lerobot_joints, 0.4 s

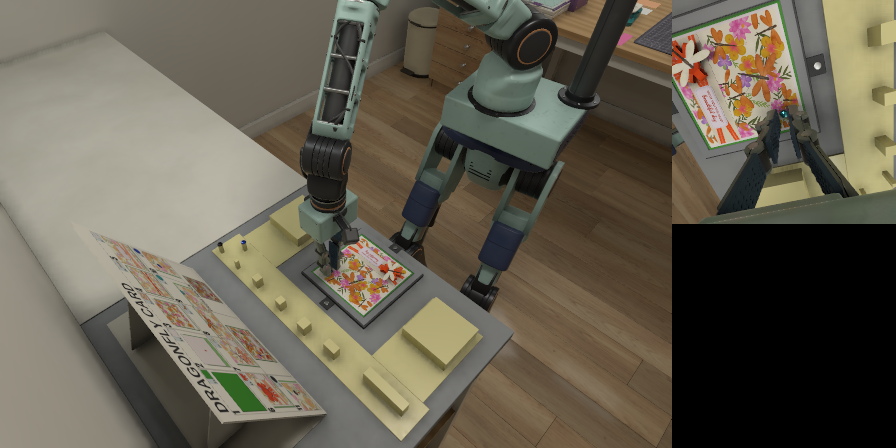R joints 35 52 34 99 -41 43 -63, 534 -84 34, 0 0 -100, 99 -12 -1, 13. Torso joints 386. Base. Camera 967 293 778, -52 -43 -74, -64 77 0
{"j1.pos": 34.7, "j2.pos": 52.3, "j3.pos": 34.3, "j4.pos": 98.7, "j5.pos": -41.0, "j6.pos": 42.6, "j7.pos": -62.6, "grip.pos": 10, "t1.pos": 386.2, "forward.pos": 0.0, "left.pos": 0.0, "turn_left.pos": 0.0}

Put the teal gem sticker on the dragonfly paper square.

{"j1.pos": 34.7, "j2.pos": 52.5, "j3.pos": 34.4, "j4.pos": 98.4, "j5.pos": -41.0, "j6.pos": 42.7, "j7.pos": -62.7, "grip.pos": 0, "t1.pos": 386.2, "forward.pos": -0.1, "left.pos": 0.0, "turn_left.pos": 0.0}
